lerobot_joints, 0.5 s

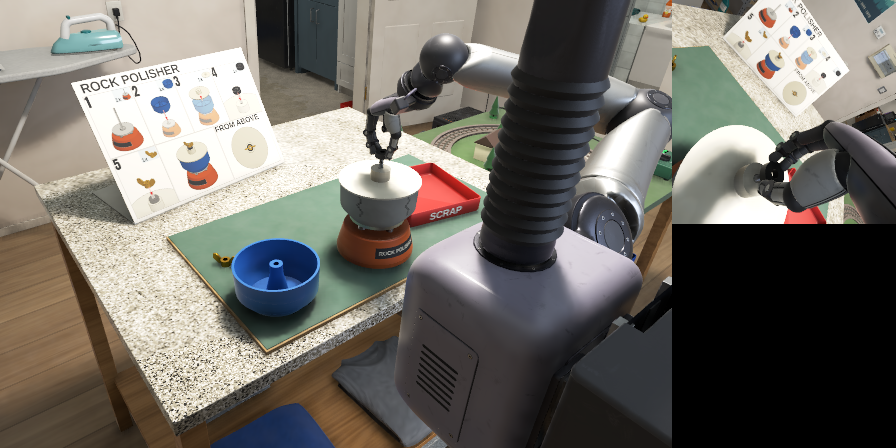R joints 142 76 60 122 -95 -73 44, 457 -226 1099, 0 0 -100, 100 4 0, 19, tips 13 22 105, 21 53 106, 5 55 105, -9 34 50. Torso joints 775. Base. Camera -136 346 1471, 66 -53 -54, -61 -79 3
{"j1.pos": 141.6, "j2.pos": 75.6, "j3.pos": 59.5, "j4.pos": 122.2, "j5.pos": -95.0, "j6.pos": -73.5, "j7.pos": 44.4, "grip.pos": 24, "thumb_x.pos": 12.7, "thumb_y.pos": 22.1, "thumb_z.pos": 104.7, "index_x.pos": 20.6, "index_y.pos": 53.0, "index_z.pos": 105.8, "middle_x.pos": 5.0, "middle_y.pos": 54.9, "middle_z.pos": 105.2, "ring_x.pos": -8.6, "ring_y.pos": 34.2, "ring_z.pos": 50.4, "t1.pos": 774.5, "forward.pos": 0.0, "left.pos": 0.0, "turn_left.pos": 0.0}

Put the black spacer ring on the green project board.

{"j1.pos": 134.0, "j2.pos": 60.1, "j3.pos": 62.0, "j4.pos": 114.4, "j5.pos": -95.4, "j6.pos": -67.8, "j7.pos": 52.5, "grip.pos": 6, "thumb_x.pos": 13.7, "thumb_y.pos": 34.4, "thumb_z.pos": 101.7, "index_x.pos": 19.2, "index_y.pos": 45.7, "index_z.pos": 103.7, "middle_x.pos": 4.9, "middle_y.pos": 49.8, "middle_z.pos": 103.3, "ring_x.pos": -8.6, "ring_y.pos": 34.7, "ring_z.pos": 48.1, "t1.pos": 774.8, "forward.pos": -0.2, "left.pos": 0.1, "turn_left.pos": 0.0}
